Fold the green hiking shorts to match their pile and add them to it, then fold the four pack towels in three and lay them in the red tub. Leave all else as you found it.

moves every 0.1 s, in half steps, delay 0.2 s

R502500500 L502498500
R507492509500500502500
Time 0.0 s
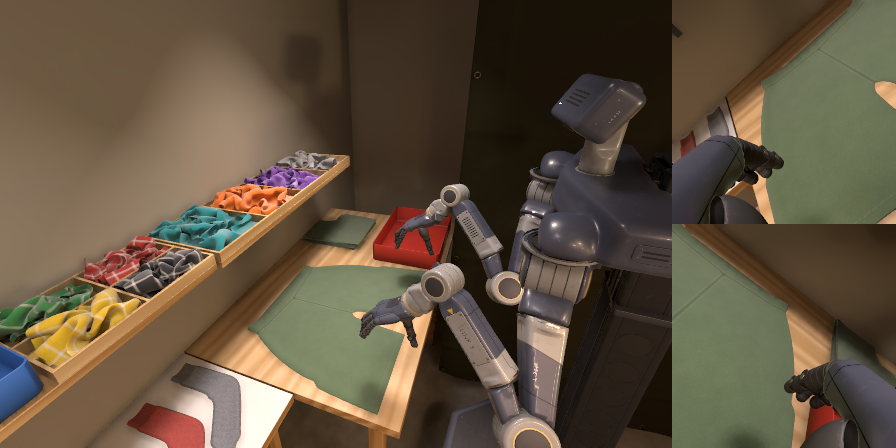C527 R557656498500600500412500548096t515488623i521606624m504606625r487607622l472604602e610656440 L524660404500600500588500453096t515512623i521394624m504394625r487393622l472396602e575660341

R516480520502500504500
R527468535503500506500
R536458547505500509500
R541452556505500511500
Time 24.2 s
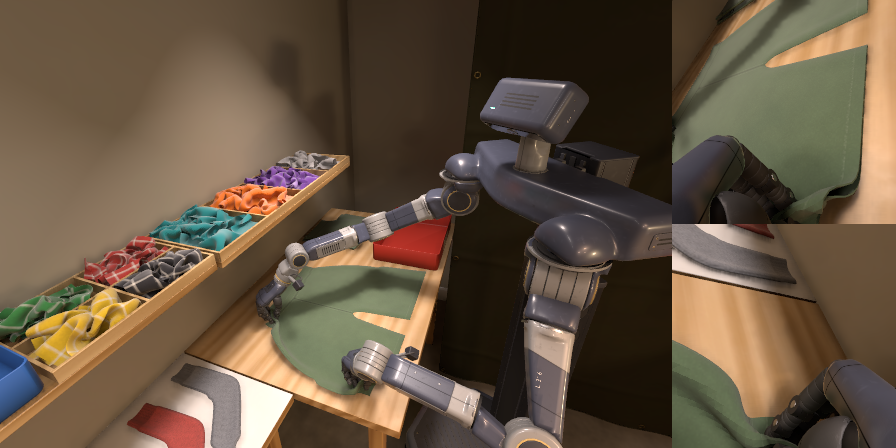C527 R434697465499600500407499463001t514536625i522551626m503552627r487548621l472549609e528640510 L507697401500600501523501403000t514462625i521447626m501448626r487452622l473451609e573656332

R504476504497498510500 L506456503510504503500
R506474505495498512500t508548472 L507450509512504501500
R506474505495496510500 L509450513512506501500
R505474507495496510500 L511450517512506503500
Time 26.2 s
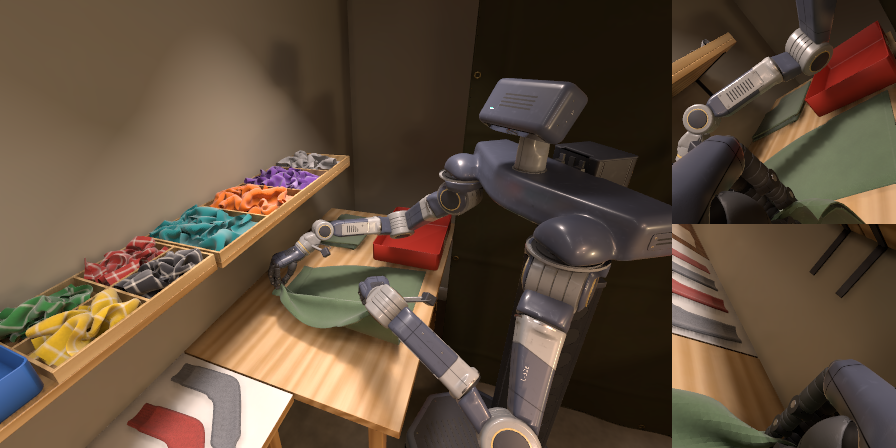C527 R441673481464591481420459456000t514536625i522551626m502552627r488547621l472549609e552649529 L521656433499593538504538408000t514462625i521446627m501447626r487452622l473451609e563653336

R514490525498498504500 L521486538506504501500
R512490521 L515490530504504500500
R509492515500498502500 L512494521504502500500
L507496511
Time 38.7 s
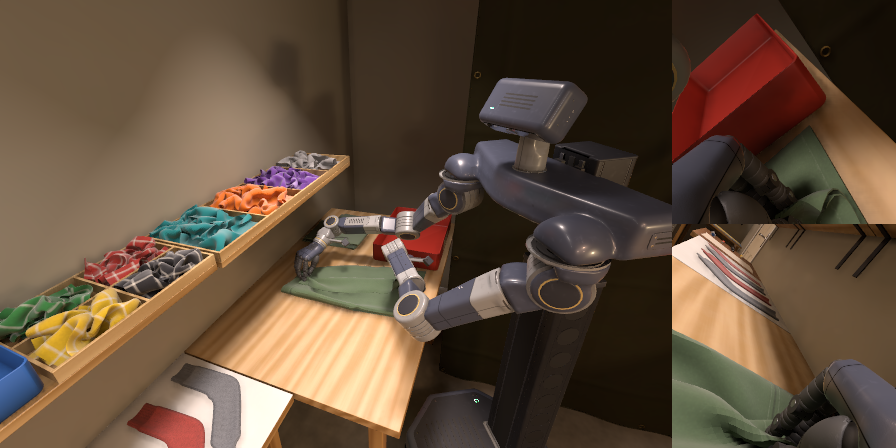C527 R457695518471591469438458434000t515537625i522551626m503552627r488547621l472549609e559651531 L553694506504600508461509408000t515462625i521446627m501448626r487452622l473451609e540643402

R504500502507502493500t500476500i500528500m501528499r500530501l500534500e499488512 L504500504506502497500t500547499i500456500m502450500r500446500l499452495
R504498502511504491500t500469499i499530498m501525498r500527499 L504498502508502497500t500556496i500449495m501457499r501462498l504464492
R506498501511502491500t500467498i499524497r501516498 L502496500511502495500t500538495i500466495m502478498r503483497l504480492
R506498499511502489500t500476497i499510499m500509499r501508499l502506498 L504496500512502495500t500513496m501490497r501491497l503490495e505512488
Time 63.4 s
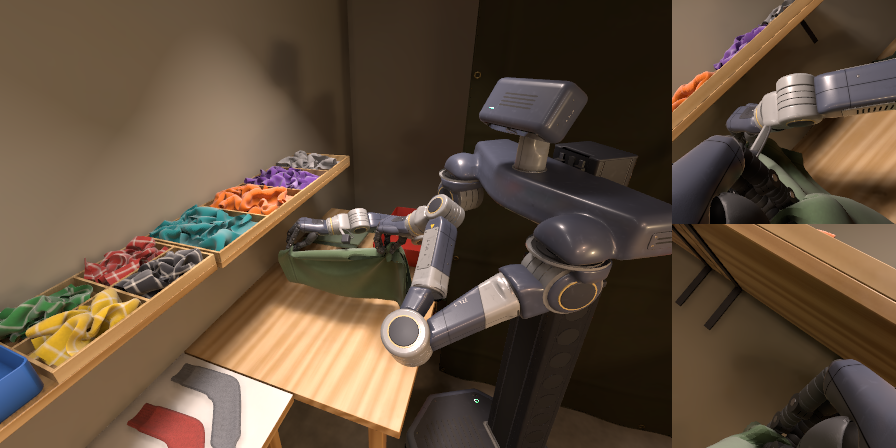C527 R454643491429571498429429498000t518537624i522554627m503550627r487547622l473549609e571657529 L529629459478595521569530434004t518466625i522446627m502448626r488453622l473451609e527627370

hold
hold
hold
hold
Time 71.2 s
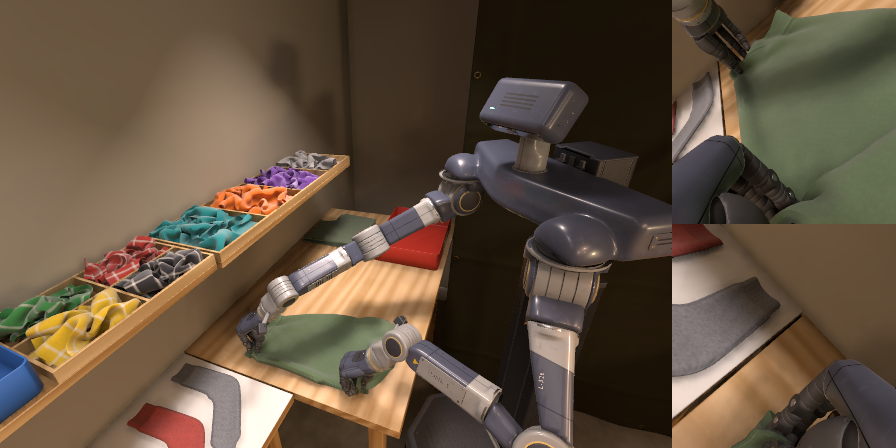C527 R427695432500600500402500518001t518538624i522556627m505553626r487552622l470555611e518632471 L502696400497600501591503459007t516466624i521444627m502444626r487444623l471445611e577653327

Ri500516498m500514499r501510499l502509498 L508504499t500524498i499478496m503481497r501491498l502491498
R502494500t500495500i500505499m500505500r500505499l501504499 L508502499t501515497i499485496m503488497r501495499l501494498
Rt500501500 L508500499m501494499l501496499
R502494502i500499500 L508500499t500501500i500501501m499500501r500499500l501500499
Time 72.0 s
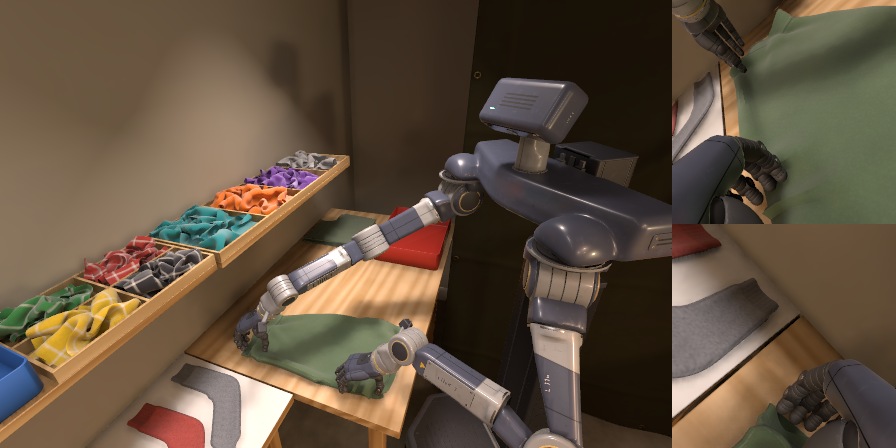C527 R426694432500600500402500518050t515514624i521580625m504580626r487580622l472582609e518632472 L504697398497600501591504459054t516486623i520418624m505415624r487419622l473417609e580653326

R502496500 L508500499t501490497m500512499r500513500l500513500
L506498497t499503502i500509499r500514499l500514500
L506498497t499509504i500505500m500503501r500510499l500510500
L508500499t499509504m500502501r500506500l500506500
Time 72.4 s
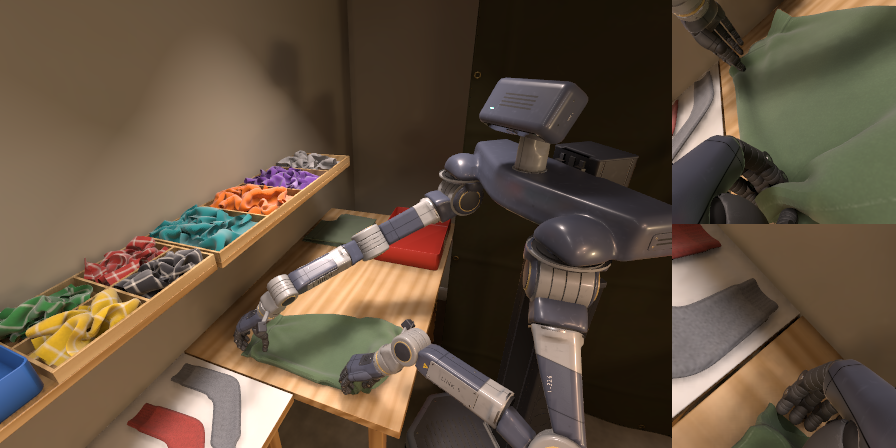C527 R426693432500600500402500518050t515514624i521580625m504580626r487580622l472582609e518632472 L506697398497600501591504459008t517456618i521434623m504431623r487429622l473427609e581653326

L508500499t499507503i500503500r500504500l500504500
L508500499t499505502i500502501r500503500l500503500
L508500497t499504501r500503500
L508500497l500502500
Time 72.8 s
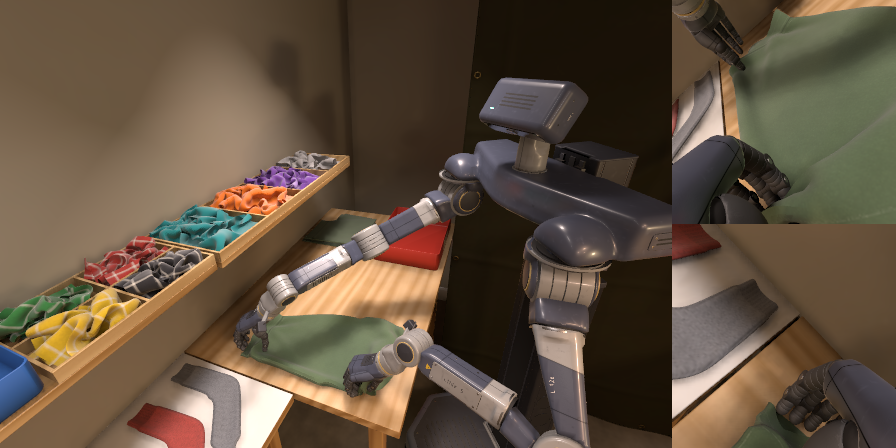C527 R426693432500600500402500518050t515514624i521580625m504580626r487580622l472582609e518632472 L507697397497600501591504459016t516466623i521436625m504433625r487437622l472435609e583653325

L508502499t500502501r500502500l500502500
Lt500502501
hold
Lm500501500r500501500
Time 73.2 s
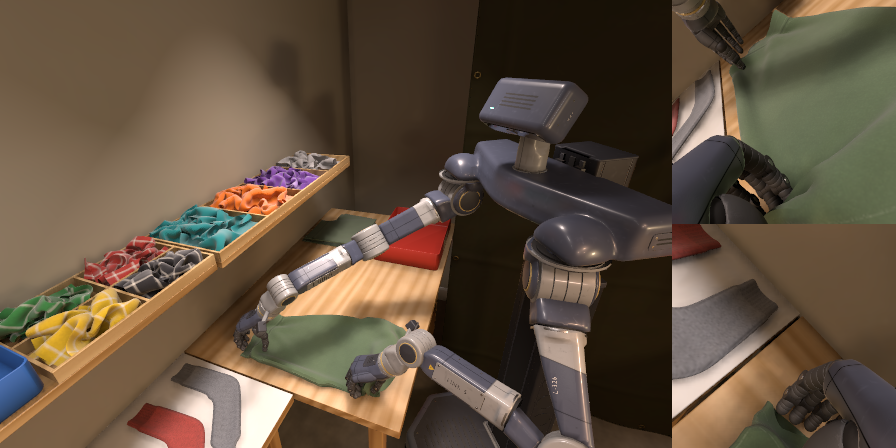C527 R426693432500600500402500518050t515514624i521580625m504580626r487580622l472582609e518632472 L508697397496600501591504459020t515470624i521435626m504433625r487440622l472438609e584653325

hold
hold
Ll500501500
R504498502
R504498504
R504498504
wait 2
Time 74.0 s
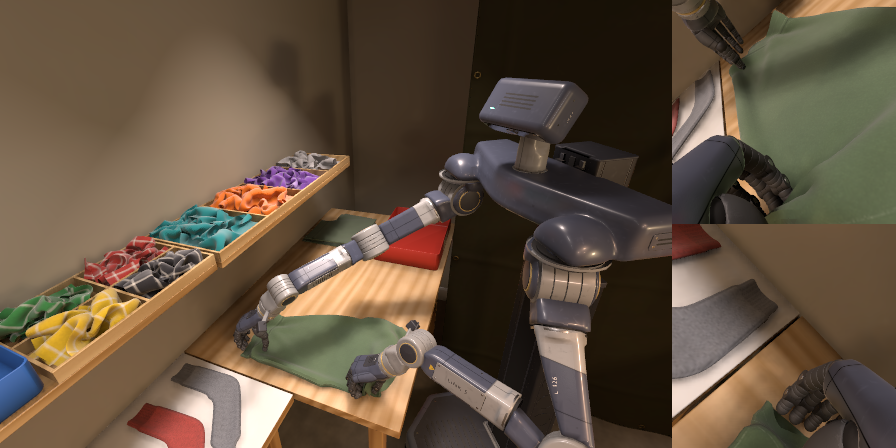C527 R426693432500600500402500518050t515514624i521580625m504580626r487580622l472582609e518632472 L508697397496600501591504459021t515471624i521436626m504433625r487441622l472439609e584653325

R508486501500500502500 L504494500
R512470501500500504500 L504486500
R518458506501500506500 L502476502
R525450508501500508500 L502470504
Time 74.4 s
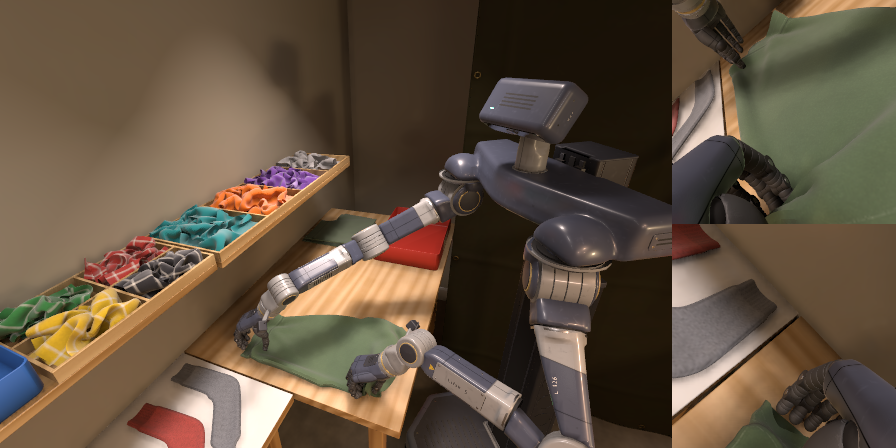C527 R427691432499600500402499518050t515514624i521580625m504580626r487580622l472582609e518633475 L508696397497600501591504459021t515471624i521436626m504433625r487441622l472439609e584653324

R533446513501500506500e504510549 L504466504m500501501e483486492
R540448522502500504500e505508551 L502462502500502500500
R544452528 L500462504502506500500t500504500i500494500m500498500r500491500l500490500
R545456532500500502500 L499464506502508502500t500512500i500486500m500489500r500487500l500485501
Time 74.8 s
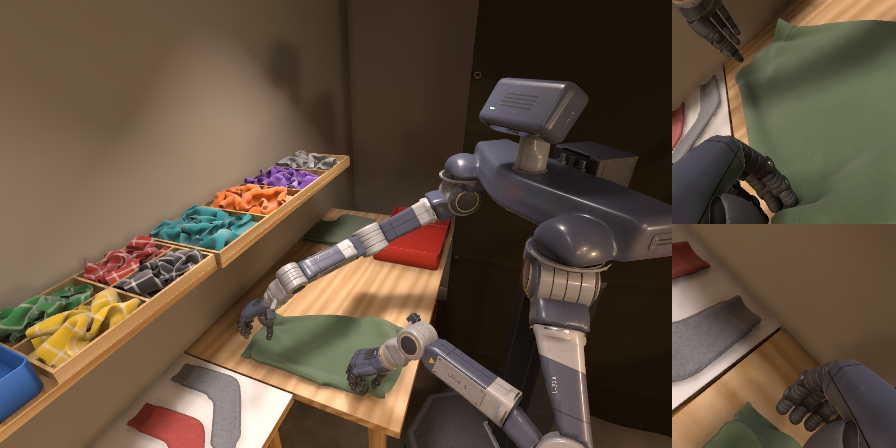C527 R433680434493600501402493518050t515514624i521580625m504580626r487580622l472582609e520636486 L509689397497600501591503459020t515471624i521438625m504434625r487441622l472439609e580650323

R549462537500500502500 L497464506500510502500t500518500i500480500m500483500r500482500l501480501
R551468541502500502500 L495464508500510502500l500484500
R548474543502500502500 L491464509502510502500r500488500
R548476545e524514546 L489466509502510502500l500496499
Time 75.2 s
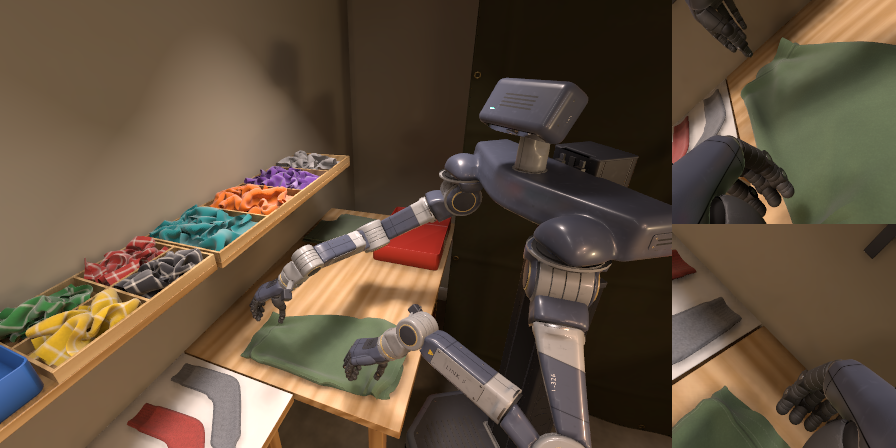C527 R443671442490600501402490518050t515514624i521580625m504580626r487580622l472582609e524641497 L508681398496600502588505453048t515485624i521421625m504421626r487425622l472421610e576646321

R550480547502500500500e528514547 L487468509502510502500r500496500
R552484549502500502500e532518543 L487468511502510502500
R552488549 L485468511502510502500
R550490549500500500500 L485470513502510502500
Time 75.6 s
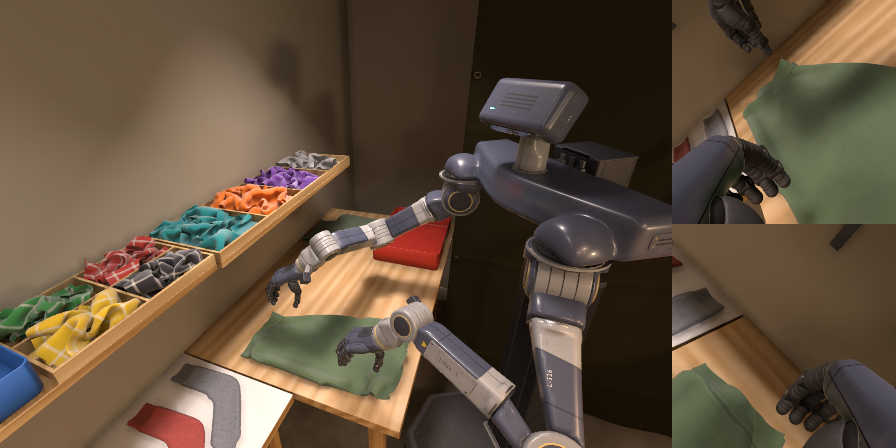C527 R453666452488599502402488518050t515514624i521580625m504580626r487580622l472582609e531645508 L505674400494600504584507446058t515490624i521417625m504417626r487416622l472414609e571642320

R546492546 L485474513500508502500
R542496542502500502500 L485476511500508502500
R533498533 L489482509
R526498524 L491486505502504500500
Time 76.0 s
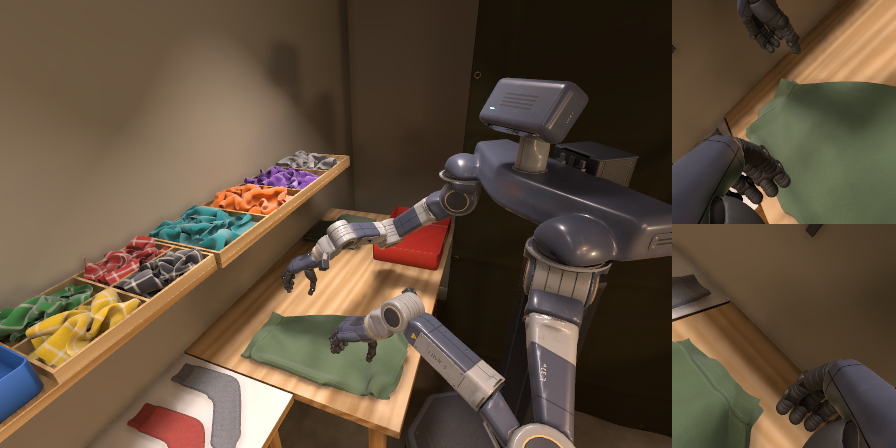C527 R464664462487599502403487518050t515514624i521580625m504580626r487580622l472582609e540650515 L501668403493600504580508440058t515490624i521417625m504417626r487416622l472414609e565638320

R515498513 L496492504
hold
hold
hold
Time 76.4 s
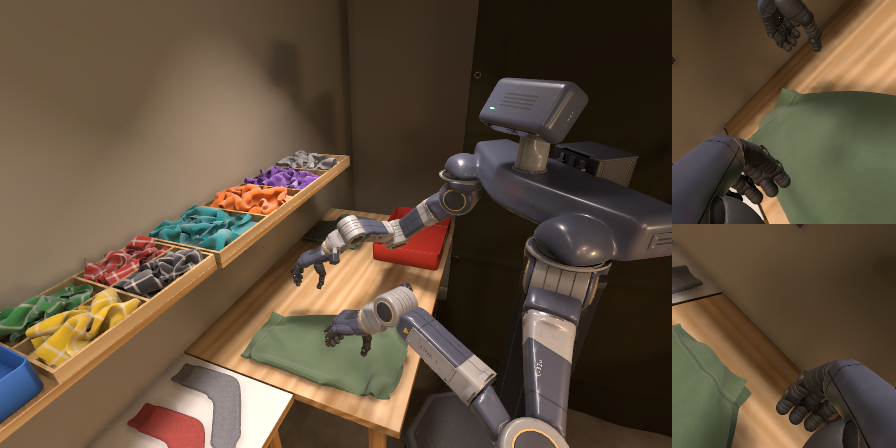C527 R468664467486599503403486518050t515514624i521580625m504580626r487580622l472582609e544652517 L499665404494600506578509438058t515490624i521417625m504417626r487416622l472414609e563637321

hold
L504500500
R500500498
hold
hold
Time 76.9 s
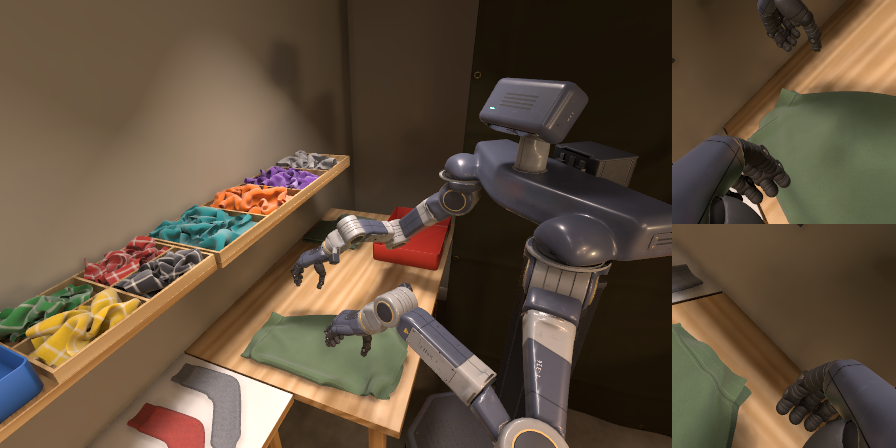C527 R468664466486599503403486518050t515514624i521580625m504580626r487580622l472582609e543652517 L499665404493600506578509438058t515490624i521417625m504417626r487416622l472414609e563637321

hold
R508504499498504500500t500495500i500505500m500505500r500505500l500505500e502500502 L496504502498502500500
R516512497496510500500 L488510503498506500500
R522518496496516500500 L479518506498508500500
R529524493496520500500 L475522508500508500500
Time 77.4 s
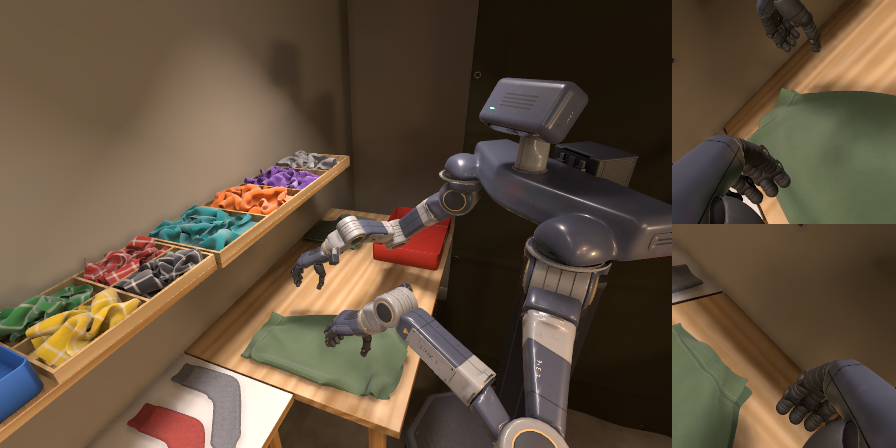C527 R469665466486599502403486520055t515512625i521582625m504582626r487583622l472585609e544652517 L498666404494600505578508437058t515490624i521417625m504417626r487416622l472414609e562637321

R533526489494522499500 L471524509500510500500e479494510
R535528489492524499500 L469526509498512500500
R535530491494524499500 L467526509498512500500
R535530491494524499500 L467526511498512498500
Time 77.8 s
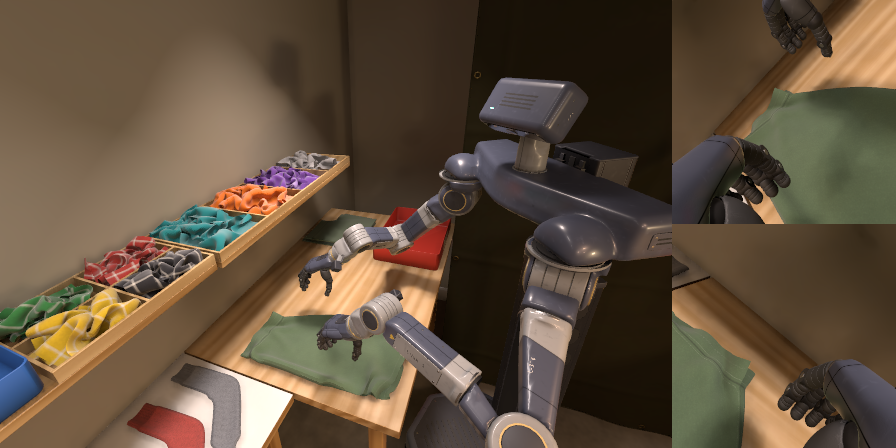C527 R475670464487599500408488536060t515510624i521584625m504584626r487585622l472587609e548658512 L492672406495600505573507432058t515490624i521417625m504417626r487416622l472414609e558636324

R535528491494524499500 L467528509498512498500
R535528491494526499500e514516481 L467528509500512500500
R535530489494526499500 L467526509500510500500
R535530489492524497500 L467526509498510500500
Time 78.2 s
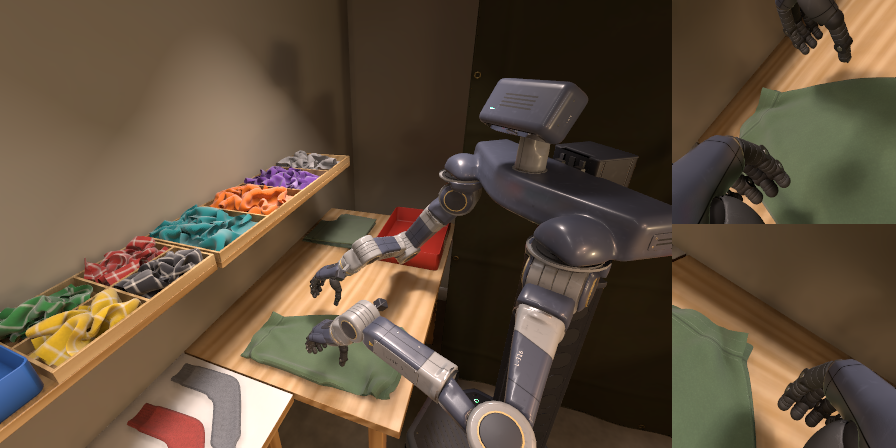C527 R482677462487599497416490554060t515510624i521584625m504584626r487585622l472587609e552663508 L484678408497600503566505425058t515490624i521417625m504417626r487416622l472414609e552636328

R537530491492524497500 L469526511498512500500
R535528491494524499500 L469526509498512500500
R533528491494522499500 L469526509498510500500
R531526493494522499500 L473524508498510500500
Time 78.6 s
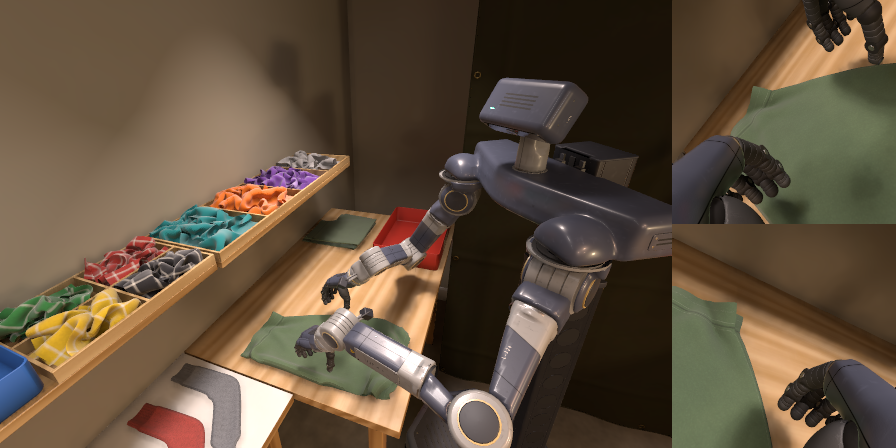C527 R490684460487599494428495569060t515510624i521584625m504584626r487585622l472587609e557667503 L477684410498600503559503419058t515490624i521417625m504417626r487416622l472414609e547636334

R525520494496518500500 L479518506500508500500
R516512495498512500500 L486512505500506500500
R510506497 L494506503
hold
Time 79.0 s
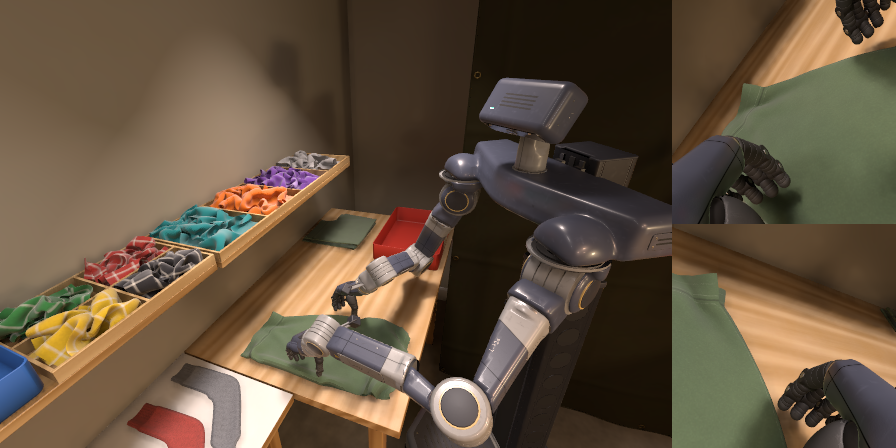C527 R495689458486599492439497579060t515510624i521584625m504584626r487585622l472587609e561670499 L471689412499600502553502415058t515490624i521417625m504417626r487416622l472414609e543637340

R502500500 L502498500
hold
hold
R502504500 L502504500
R502510500 L502510500
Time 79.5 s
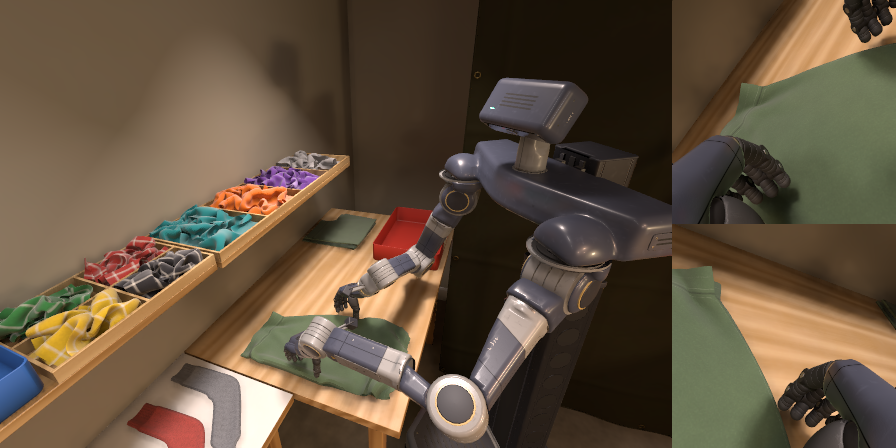C527 R496690458486599493440498580060t515510624i521584625m504584626r487585622l472587609e561670499 L470690412499600502552502415058t515490624i521417625m504417626r487416622l472414609e543637340

R502516502e504500504 L502514500e498500504
R502520502 L502518500
R502522500 L502520500
R502520500 L502520500
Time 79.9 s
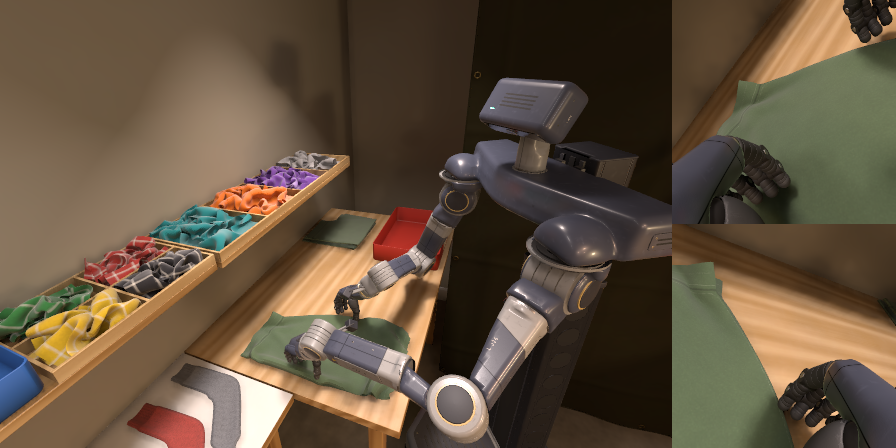C527 R496693458486599493440498580060t515510624i521584625m504584626r487585622l472587609e563670500 L470693412499600502552502415058t515490624i521417625m504417626r487416622l472414609e543637340

R502516500498500500500 L502516500
R502512500 L502512500
R502508500
Lm500499500
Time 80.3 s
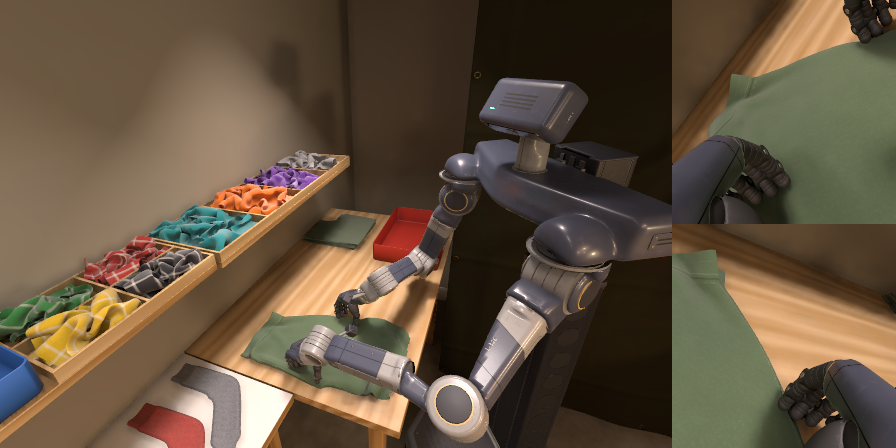C527 R496697458486599492440498580060t515510624i521584625m504584626r487585622l472587609e566671499 L470697412499600502552502415058t515490624i521417625m504417625r487416622l472414609e544639341

hold
hold
R504506498500500502500t500506500i500495500m500495500r500495500l500495500 Lt500494500i500505500m500505500r500505500l500505500
R506506497498500504500
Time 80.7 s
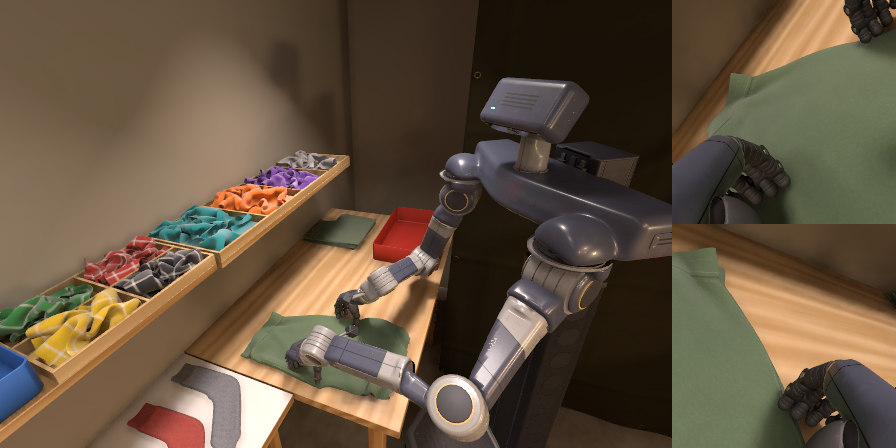C527 R496697458486599491440499580060t515510624i521585625m504584626r487585622l472587609e566671499 L470697412499600501552502415058t515490624i521417625m504417625r487416622l472414609e543639341

R507506495497500506500i500495500m500495500r500495500l500496500 Li500505500m500505500r500505500l500505500
R507506495497500506500t500505500i500495500m500495500r500495500l500496500 Lt500495500i500505500m500505500r500505500l500505500
R507506495i500495500m500495500r500495500l500495500 Li500505500m500505500r500505500l500505500
R505506494t500504500i500495500m500495500r500494500 Lt500495500i500505500m500505500r500505500l500505500
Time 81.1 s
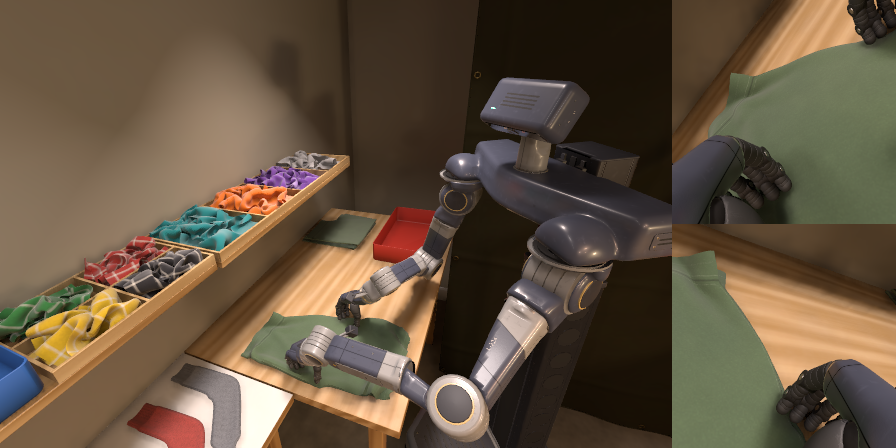C527 R497697457483598489440499580050t515514624i521579625m504580626r487579622l472581609e569672499 L470697412499600501552502415049t515487624i521422625m504422625r487422622l472421609e543639341

R505506494t500504500i500496500m500494500r500494500l500496500 Li500505500m500505500r500506500l500505500
R505506494t500504500i500496500r500494500l500495500 Lt500495500i500505500m500505500r500506500l500505500
R507506493t500504500i500496500m500494500r500494500 Lt500495500i500505500m500505500r500506500l500505500
R507506495t500504500i500496500m500494499r500494500l500495500 Lt500495500i500505500m500506500r500506500l500505500
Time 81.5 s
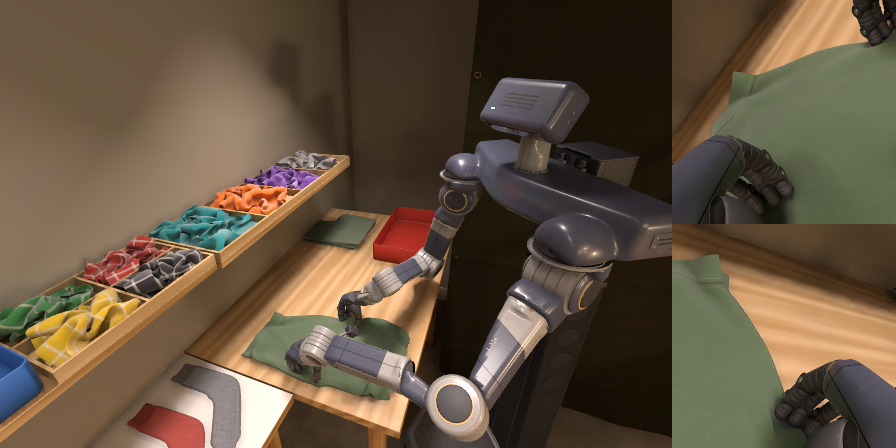C527 R498697456482598489440498580041t515518624i521573625m504575626r487571622l473575609e570672498 L470697412499600501552502415042t515485624i521428625m504428626r487429622l472428609e543639341

R507506495t501504500i500496500r500494500l500495500 Lt500494500i500505500m500506500r500506500l500505500
R507506493i500496500m500495500r500494500l500495500 Li500505500m500506500r500506500l500505500
R507506493t500503500i500495500m500495500r500494500l500495500 Lt500494500i500506500m500506500r500506500l500505500
R505506494t500503500i500495500m500495500r500494500l500495500 Lt500493500i500506500m500506500r500506500l500505500
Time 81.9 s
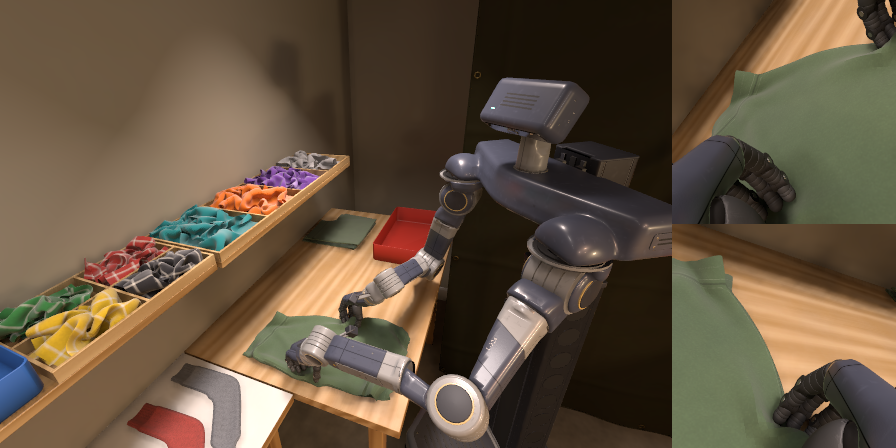C527 R499697455482598489440498580031t515524624i521569625m504570625r487564622l473569609e570672498 L470697412499600501552502415033t515482624i521433626m504434626r487436622l472434609e543639341

R507506495i500495500m500495500r500494499l500495500 Li500506500m500506500r500506499l500505500
R507506493t500503501i500495500m500495500r500494499l500495500 Lt500493500i500506500m500506500r500506499l500505500
R507506493i500494500m500495500r500494500l500495500 Lt500492499i500507499m500507499r500506500l500505500
R507506493t500503501i500494500m500495500r500495500l500495500 Lt500492499i500507499m500507499r500505500l501505500
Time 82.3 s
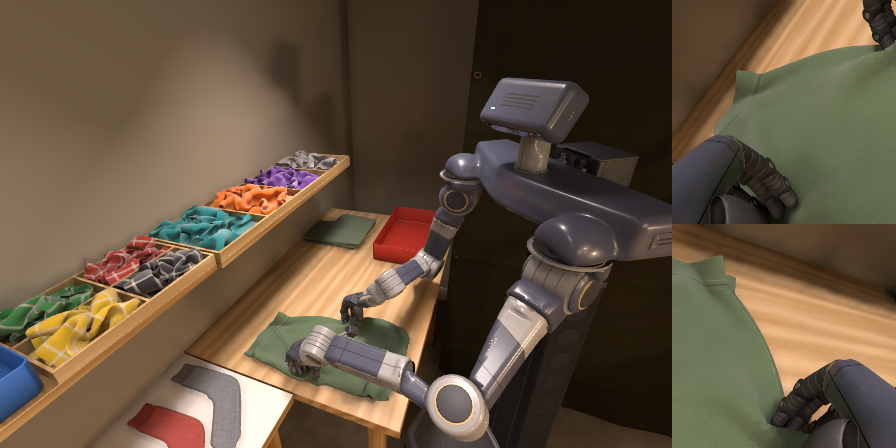C527 R499697454482598489440498580021t515528624i521564626m504565625r487556621l473562609e569672497 L470696412499600502552502415023t515479625i521440626m504440626r487444621l472440609e543639341

R507506493t500504501i500493500m500495500r500495500l500495500 Lt501492499i500506499m500507499r500505500l501506500
R507506495t500504500i500493499m500494499r500494500l500494500 Lt501493500i500505500m500506500r500506500l500505500
Rt500505500i500492499m500494500l500494500 L502506498t500493500i500505500m500505500l500505500
Rt500506500i500492499m500494500l500494500 Lt500497500i500506500m500506500l500504500
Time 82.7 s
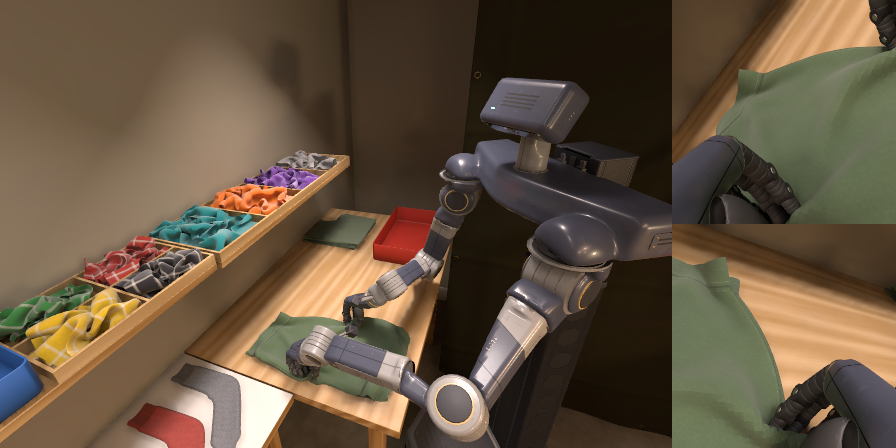C527 R500697453482598489440498580011t515533625i521558626m504560626r487550622l472556609e569673497 L470697412499600502552502415011t515473625i521446626m504448626r487450622l472447609e543639341

Rt500506500i500493499m500494500l500495500 Li500507498
Rt500502499i500492498m500493499 Lt502479494i499510496m500506497
Rt501512497i499493498m500496498 Lt504462485i498517492m501510494
Rt503529489i498485494m500492496 Lt506453476i498520489m501513492
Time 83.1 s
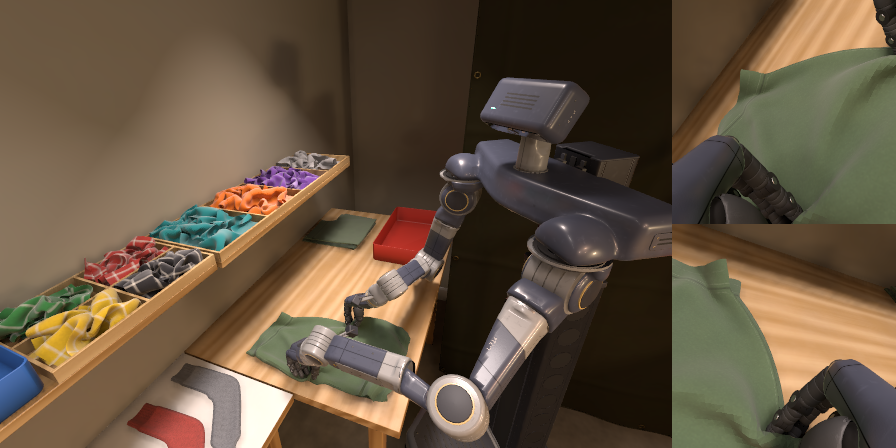C527 R500697453482598489440498580005t515534625i522552626m504556627r487548622l472549610e569672497 L470696412499600502552502415002t515471625i520455624m504452626r487453622l472451609e543639341

Rt505543478i497478489m500488493
Rt506545474i497475487m501487493 Lt506456476m499513493
Rt506544474m501487493 Lt506456475i497522487
Lt506456475i497523487
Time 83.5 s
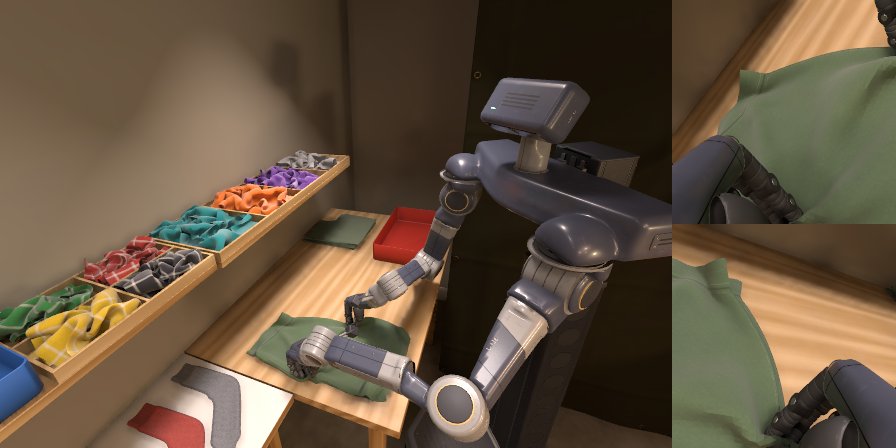C527 R500697453482598489440498580001t515537625i521552626m504555625r487548622l472549610e569673497 L470697412499600502552502415000t515466624i521453624m505453625r487453622l472451609e543639341

Lt506456475
Ri497474486
R502498500e494490501 L502498500t506456475e500490502
R502482500e494474501 L502482500e500476502
R502464500e496462500 L502464498e500464500
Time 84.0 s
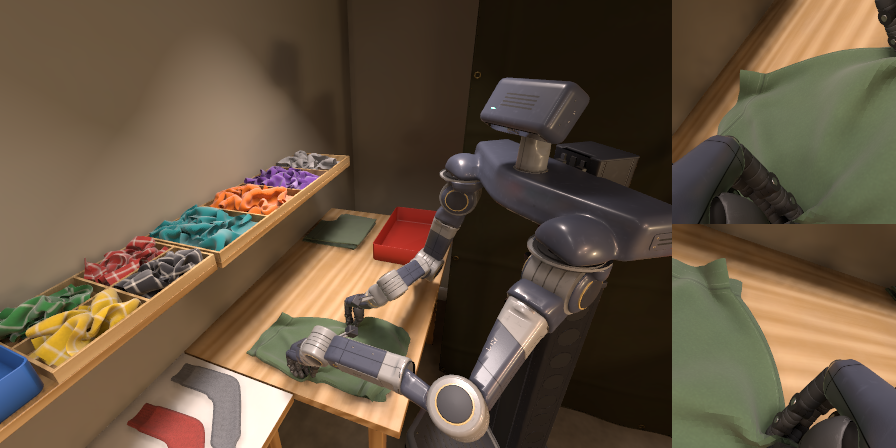C527 R500697452482598489440498580001t515538625i521552626m504555625r487548622l472549610e569672497 L470696412499600502552502415000t516465624i521453625m505453625r487453622l472451609e543638341

R504450500e494458499 L502448498e498456498
R504450500e494458499 L504450498e498456500
R504454500e494458499 L502454500t506456475e498458502
R502460500e496460500 L502460500e498462504
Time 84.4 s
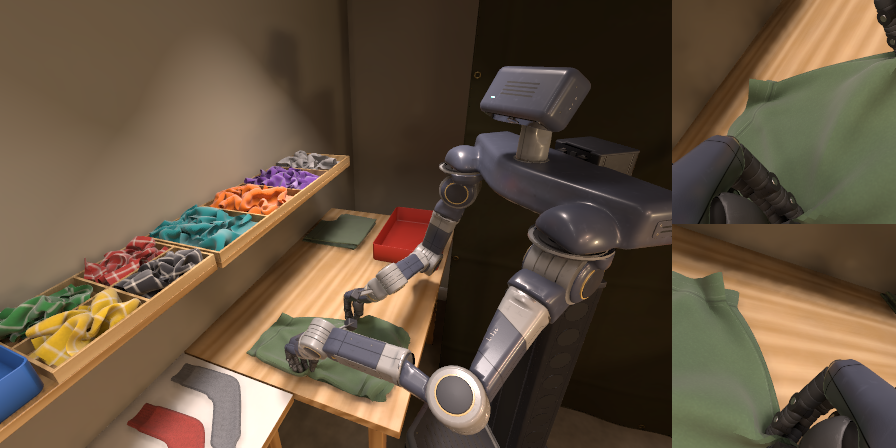C527 R500688452482598489440498580000t515538625i522552626m504554625r487548622l472549610e568663497 L470688412499600502552502415000t516464624i521452625m505454625r487453622l472451609e543629341

R502464500e498460500 L502462500e498462504
R502468502e502460500 L502466500e500464504
R502478502e506466499 L502478500e499470506
L502492500e500486504
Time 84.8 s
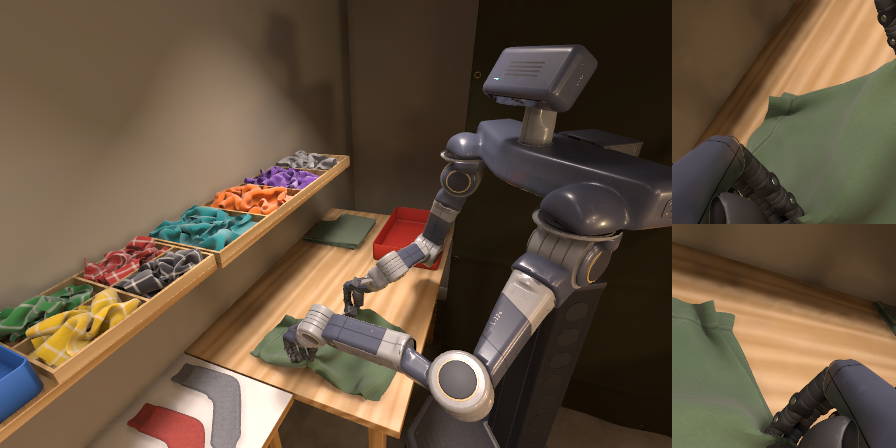C527 R500679452483598489440498580000t515538625i522552626m504554625r487547622l472549610e568654497 L470679412499600502552502415000t516464624i521452625m505454625r487453622l472451609e543621341

Le498500504
hold
hold
hold
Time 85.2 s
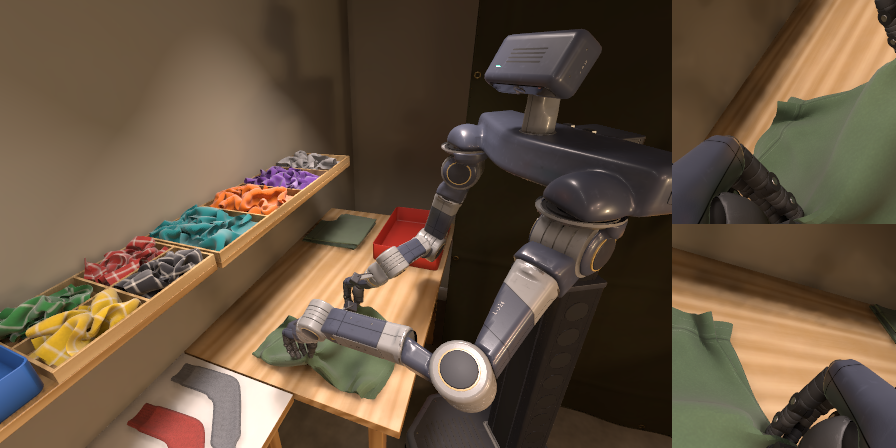C527 R500678452482598489440498580000t515538625i522552626m504554625r487547622l472549610e569653497 L470678412499600502552502415000t516464624i521452625m505454625r487453622l472451609e544619341

hold
hold
R502492502504502500500 L502492500502500502500
R502486502508504501500 L502486500506502503500
R500482502512504503500 L502480498512504505500
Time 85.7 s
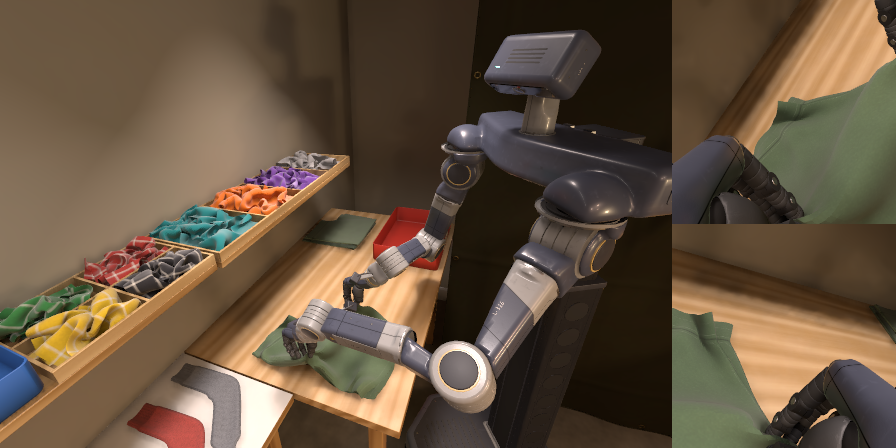C527 R500678452482598489440498580000t515538625i522552626m504554625r487547622l472549610e568652497 L470677412499600502552502415000t516464624i521452625m505454625r487453622l472451609e544619341

R498476504516506503500 L504476498513504507500
R498472504518508504500 L504472498515504509500
R496470504518508504500e491502465 L502470498515504509500
R496470504518506504500e528518440 L502472498515504507500
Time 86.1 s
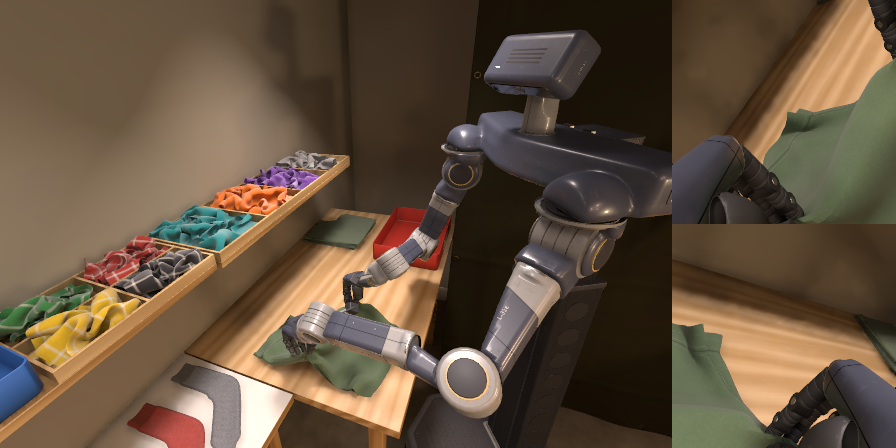C527 R499673454480598500444489582000t515538625i522552626m504554625r487547622l472549610e560650496 L470673412494599510550512414000t516464624i521452625m505454625r487453622l472451609e548622338

R499472506520506504500e536520435 L502470498517504508500
R499472508520508504500e530512440 L504470498517504510500
R497474508520508504500e521506446 L504472498515504509500
R495474506520508506500e516502453 L502472498515504507500
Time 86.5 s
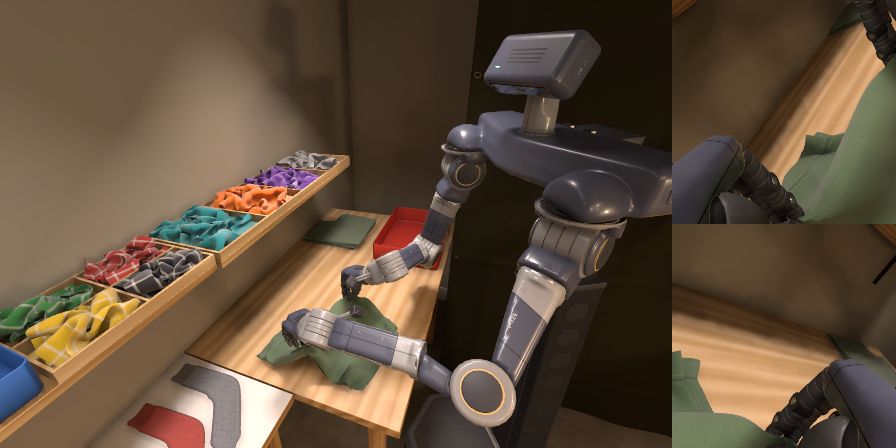C527 R498667455478596515449475582000t515538624i522552626m504554625r487547622l472549610e566653482 L470667412489597523546526415000t516464624i521452625m505454626r487453622l472451609e552625337

R495474506520508506500e510500457 L502474500517506508500
R495474508520508504500e505498462 L502472498517506510500
R495474508518508504500e503496466 L502474498517504510500
R495474508518508504500e501496470 L502474498515504509500
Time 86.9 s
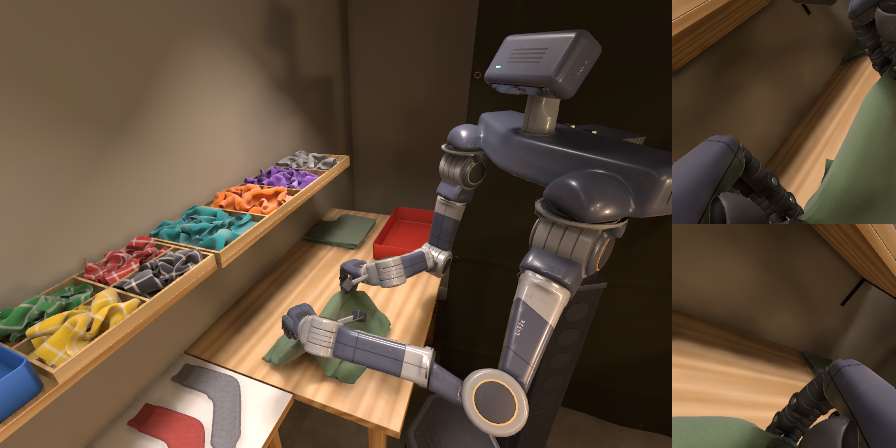C527 R497661457477592531455461580000t515538624i522552626m504554625r487547622l472549610e569654473 L470661412483592536540539417000t516464624i521452625m505454626r487453622l472451609e556629337

R495474508520508504500e498496474 L504474498515504507500
R495474508520506506500m501487493e496496482 L504472498517502508500
R495474508519504508500e495496489 L502474498517500508500
R495474508519502510500e501498492 L504474500517500508500
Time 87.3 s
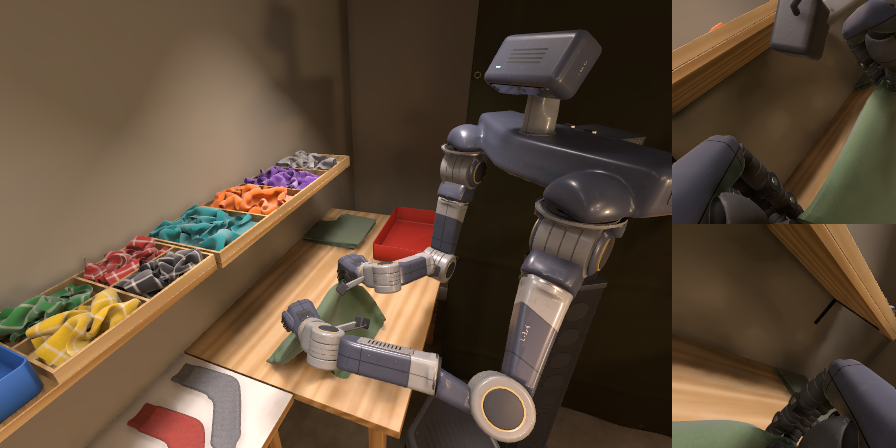C527 R495655458476586545461449576000t515538624i522552626m504555626r487547622l472549610e569653467 L470655412479585548535552422000t516464624i521452625m505454626r487453622l472451609e559632338

R495476508519500510500e505500494 L504474500517500510500
R495476510519500510500e502500498 L504476500517500510500
R493476509519500510500 L504476500517498508500
R493478511519498510500 L504476500517498508500
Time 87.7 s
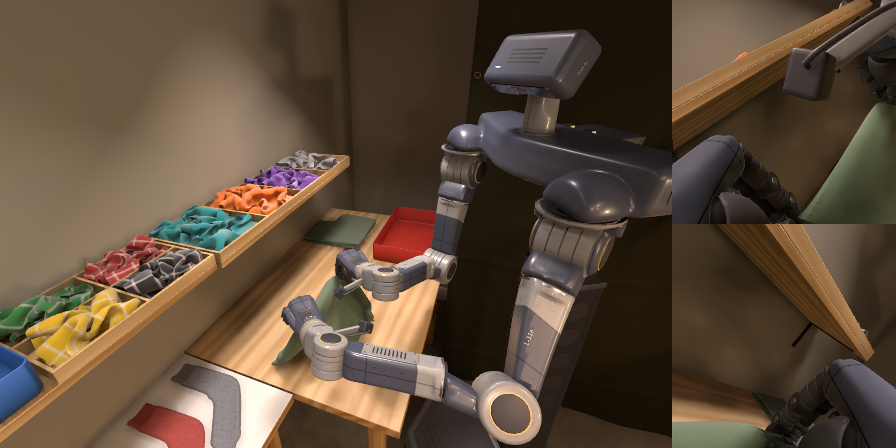C527 R493649460471577557465436568000t515538624i522552626m504555626r487547622l472549610e569652466 L470649412473576559531564430000t516464624i521452625m505454626r487453622l472451609e562636341

R493478511519498510500 L504474502517498508500
R493476511517500510500 L504474502515498507500
R493476511517500512500 L506476503517500508500
R493478511519500512500 L506476503517500510500
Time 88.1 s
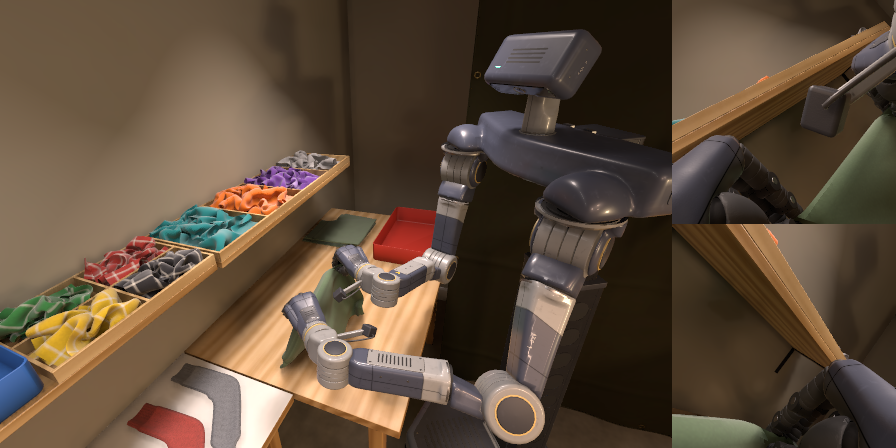C527 R491644462466565567470424558000t515539624i522553626m504555626r487547622l472549610e569653467 L471644413468566568528575440000t516464624i521452625m505454626r487453622l472451609e565640344

R491480511519500510500 L506478503517498508500
R491480511517500510500 L504478502515498507500
R493480511515500509500 L504480502515500507500
R495484510513500507500 L504484502512500505500
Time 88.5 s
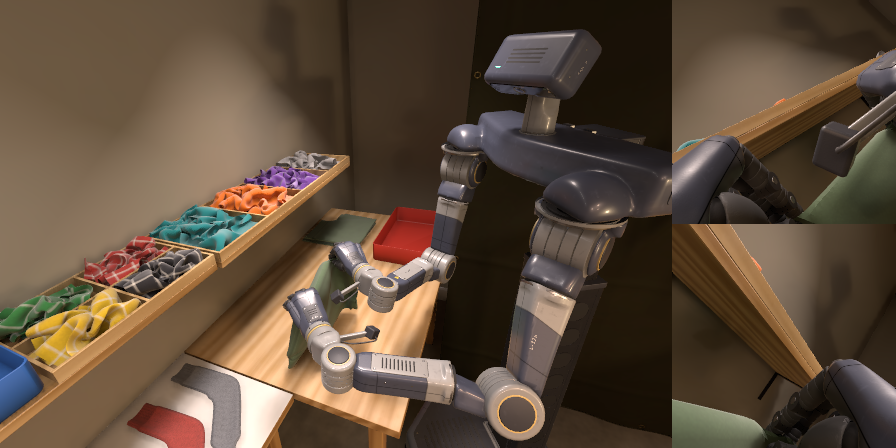C527 R489638463461553575476415547000t515539624i522553626m504555626r487547622l472549610e569653468 L471639414464555575524584450000t516463624i522451625m505454626r487453622l472451609e567643347

R497490508510498505500 L504488502508498503500
R499494508506500503500 L504490500506500503500
R501498506
L502498500500500500500
